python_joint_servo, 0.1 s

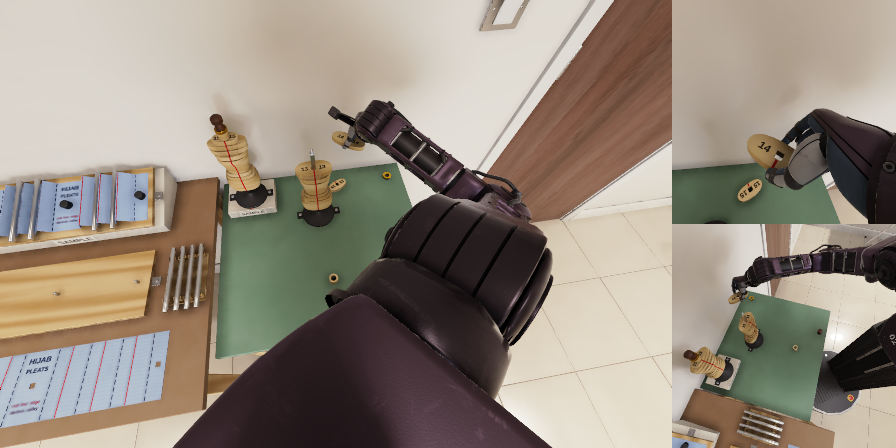R joints -14 49 19 108 22 -71 83, 420 -483 222, 40 14 -91, 32 -95 0, 22, tips 12 16 104, 12 62 105, 5 37 53, -8 34 48, -18 34 44. Torso joints 767. Base. Head -49 61. Camera 93 -54 730, 32 -37 -87, -76 -65 0
arm.servo_j([-0.243, 0.854, 0.338, 1.887, 0.379, -1.232, 1.452])
arm.gripper.move(0.022)
arm.move_thumb(0.012, 0.016, 0.104)
arm.move_index(0.012, 0.062, 0.105)
arm.move_middle(0.005, 0.037, 0.053)
arm.move_ring(-0.008, 0.034, 0.048)
arm.move_little(-0.018, 0.034, 0.044)
torso.move(0.767)
base.move(0.000, 0.000, 0.000)
head.move(-0.858, 1.058)

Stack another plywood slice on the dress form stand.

arm.servo_j([-0.321, 0.982, 0.459, 1.993, 0.667, -1.209, 1.249])
arm.gripper.move(0.007)
arm.move_thumb(0.014, 0.031, 0.101)
arm.move_index(0.014, 0.047, 0.102)
arm.move_little(-0.018, 0.035, 0.043)
head.move(-0.857, 1.058)
